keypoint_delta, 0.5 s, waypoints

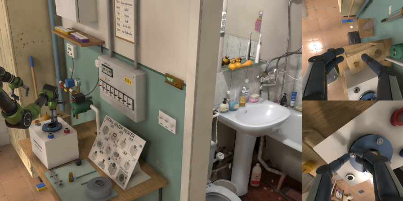R -607 970 1908, 1 100 -1, 21 -1 -98, 12, tips 0 -15 145, 12 13 146, -12 13 146. L -866 886 2090, 11 94 33, 91 -22 35, 42, tips 0 30 146, 12 -28 146, -12 -29 147. Base. Camera 1207, 0 40 92, 100 -1 0

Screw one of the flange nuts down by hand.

R499500499480501475518501528t500503500i500496500m500496500 L500500500504499502495501499t500500499i500500500m500500500 B500500500
